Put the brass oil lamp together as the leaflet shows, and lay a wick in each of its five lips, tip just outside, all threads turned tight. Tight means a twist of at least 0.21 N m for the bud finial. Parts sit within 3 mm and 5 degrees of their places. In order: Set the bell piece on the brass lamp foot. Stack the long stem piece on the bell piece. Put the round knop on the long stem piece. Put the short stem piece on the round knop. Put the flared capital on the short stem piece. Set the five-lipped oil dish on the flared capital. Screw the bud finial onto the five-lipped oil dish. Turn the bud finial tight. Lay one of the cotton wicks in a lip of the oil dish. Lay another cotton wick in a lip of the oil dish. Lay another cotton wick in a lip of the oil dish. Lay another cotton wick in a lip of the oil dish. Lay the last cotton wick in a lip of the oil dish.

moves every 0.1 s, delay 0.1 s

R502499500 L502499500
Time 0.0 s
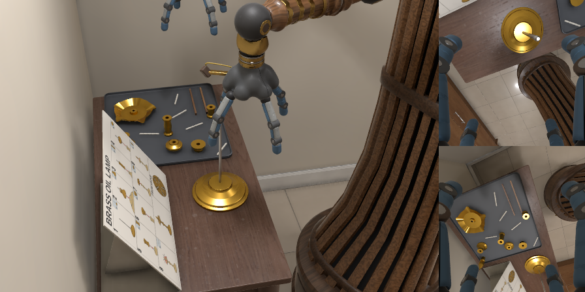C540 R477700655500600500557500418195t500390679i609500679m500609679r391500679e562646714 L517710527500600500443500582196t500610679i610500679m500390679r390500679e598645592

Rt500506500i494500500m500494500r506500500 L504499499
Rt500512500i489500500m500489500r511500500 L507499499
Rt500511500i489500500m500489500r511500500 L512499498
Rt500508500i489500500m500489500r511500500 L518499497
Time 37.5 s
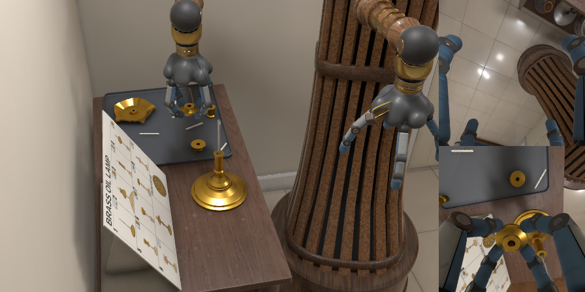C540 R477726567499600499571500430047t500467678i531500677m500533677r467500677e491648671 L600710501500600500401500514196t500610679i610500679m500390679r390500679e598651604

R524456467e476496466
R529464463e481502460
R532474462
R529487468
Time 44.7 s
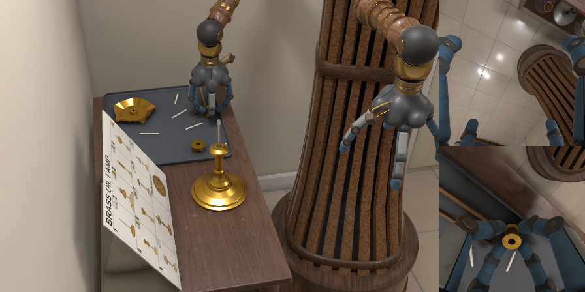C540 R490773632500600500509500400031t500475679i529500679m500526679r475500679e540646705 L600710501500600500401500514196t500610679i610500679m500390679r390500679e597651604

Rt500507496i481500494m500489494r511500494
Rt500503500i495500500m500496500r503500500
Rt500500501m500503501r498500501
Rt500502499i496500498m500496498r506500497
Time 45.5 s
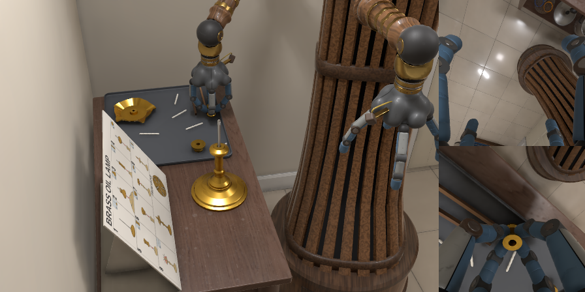C540 R490773632500600500509500400016t500482676i519500676m500517676r484499676e540646705 L600710501500600500401500514196t500610679i610500679m500390679r390500679e597651604

Rt500507496i488500493m499489494r512501493
Ri487500493
R501497501t500508496m499488493r513501493
R501488500i486500492r514501492
R502478498t500509495m499487492
R506472490i485500492m499486492r515501492
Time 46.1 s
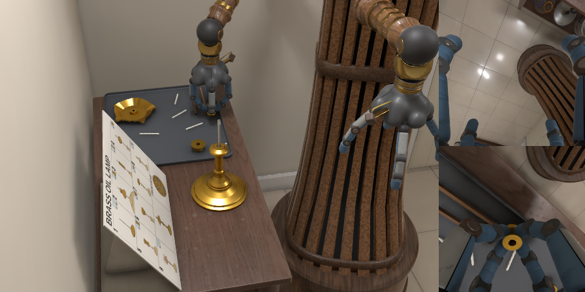C540 R490772632500600500509500400016t500482676i519500676m500517676r484499676e540645706 L600710501500600500401500514196t500610679i610500679m500390679r390500679e597651604

R510469479t500510494i484499490m499485491r516501490
R514471466t500512493i482499489m499483490r518501489
R518474456
R520476450
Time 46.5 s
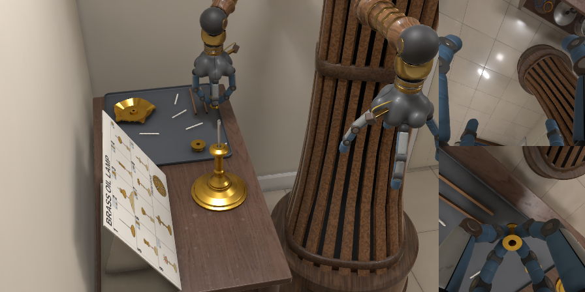C540 R493760626499600500509500400016t500482676i519500676m500517675r484499676e540644706 L600710501500600500401500514196t500610679i610500679m500390679r390500679e597651604

R519476448t500511494
R518475448
R517473449
R514470449
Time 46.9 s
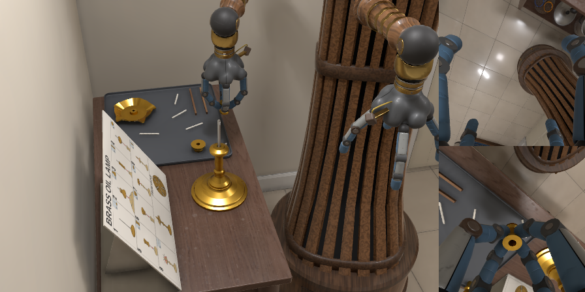C540 R502748601499600500509500400015t500482676i519500676m500517675r484499676e537654696 L600710501500600500401500514196t500610679i610500679m500390679r390500679e597651604

R511467450
R506464452
R501462454
R493458459e491525449
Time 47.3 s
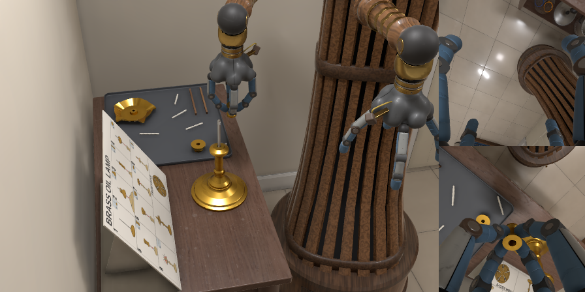C540 R506735581500600500509500400015t500482676i519500676m500517675r484499676e533666679 L600710501500600500401500514196t500610679i610500679m500390679r390500679e597651604

R488457465e492522449
R489467476
R493479485
R495484490e493504480
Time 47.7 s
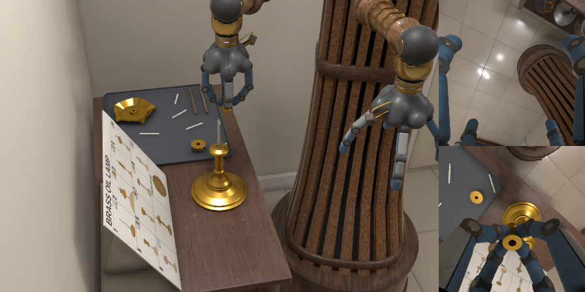C540 R502716563500600500509500400015t500482676i519500676m500517675r484499676e531676659 L600710501500600500401500514196t500610679i610500679m500390679r390500679e598651604

R495485491e478497488
R494485491e465490494
R494484489e460487494
R494484485e459486490
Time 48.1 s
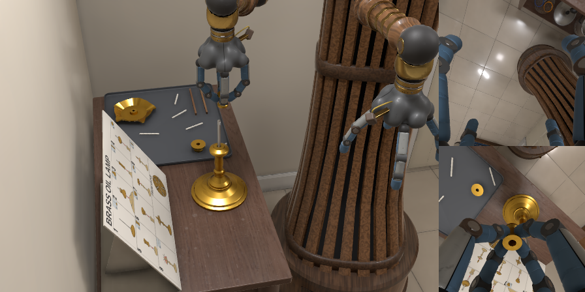C540 R499710558500600500509500400015t500482676i519500676m500517675r484499676e523675653 L600710501500600500401500514196t500610679i610500679m500390679r390500679e598651604

R496483481e459485485
R497483478e461485482
R500487477e467486480
R503494476e472487480
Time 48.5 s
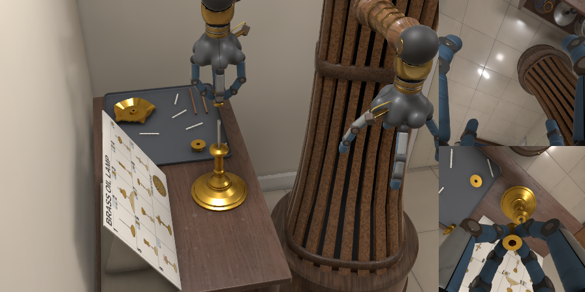C540 R497704551500600501509501400015t500482676i519500676m500517675r484499676e505669646 L599710501500600500401500514196t500610679i610500679m500390679r390500679e598651604

R504503481e476487487
R503511491e480487498
R501511498e487490504
Re495495503
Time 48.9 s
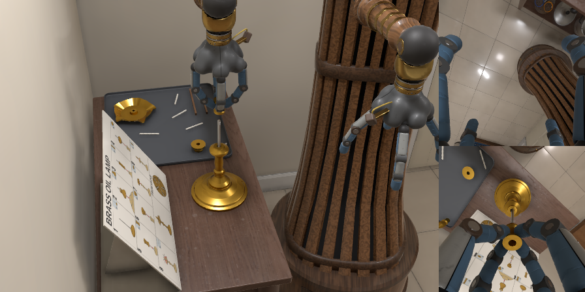C540 R498703541499600501509501400015t500482676i519500676m500517675r484499676e494663641 L600710501500600500401500514196t500610679i610500679m500390679r390500679e598651604

R502500502
hold
hold
R501502501e497498500
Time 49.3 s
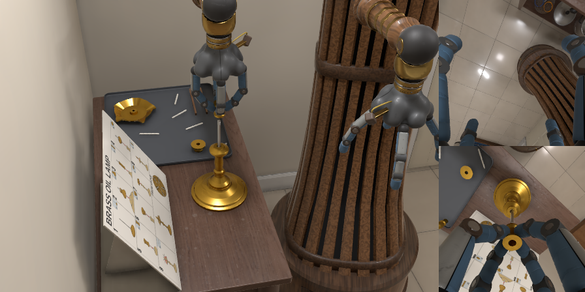C540 R498706541500600500509500400015t500482676i519500676m500517675r484499676e493662641 L600710501500600500401500514196t500610679i610500679m500390679r390500679e598651604

R500507500e493494501
R500509501e491492502
R501509501e491492502
R502512501t500511493i482498490m498483490r518502489e489491502
